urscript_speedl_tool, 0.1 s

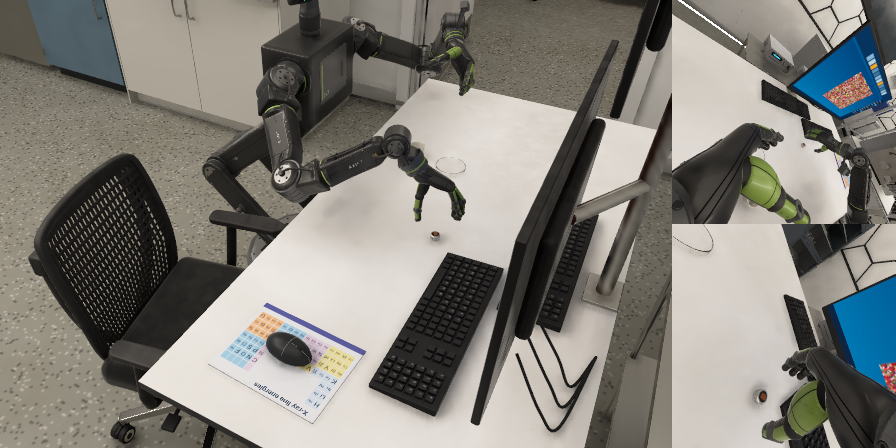R 249 925 1162, 3 95 -32, 99 1 14, 78, tips 15 0 125, 21 93 125, 4 93 126, -12 94 122, -27 92 108. L 316 746 1577, -62 22 -76, -77 -37 52, 96, tips 15 12 123, 21 -106 124, 4 -106 125, -13 -107 122, -28 -104 102. Camera 994, 0 63 77, 100 0 0

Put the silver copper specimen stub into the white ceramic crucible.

speedl(in_tool([0.004, -0.003, 0.033, 0.00, 0.00, 0.00]), a=5) # right
rq_move(72) # right
set_thumb([-0.001, 0.093, 0.000]) # right
set_index([0.001, -0.097, 0.001]) # right
set_middle([0.000, -0.099, 0.000]) # right
set_ring([0.000, -0.092, 0.000]) # right
set_little([-0.005, -0.127, 0.019]) # right
speedl(in_tool([0.000, 0.000, 0.000, 0.00, 0.00, 0.00]), a=5) # left
rq_move(0) # left
set_thumb([0.000, 0.000, 0.000]) # left
set_index([0.000, 0.000, 0.000]) # left
set_middle([0.000, 0.000, 0.000]) # left
set_ring([0.000, 0.000, 0.000]) # left
set_little([0.000, 0.000, 0.000]) # left
